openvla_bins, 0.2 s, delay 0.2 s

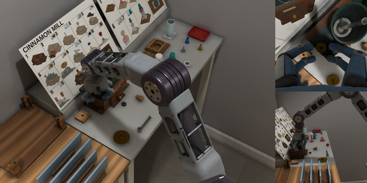R -171 20 1469, -6 49 87, 96 -21 19, 36, tips 18 -25 131, 18 26 130, -18 23 130, -18 -23 130. Camera 1194, 1 -66 -75

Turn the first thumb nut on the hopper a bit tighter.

128 128 128 128 128 128 46 128 131 128 128 124 128 128 125 128 128 131 128
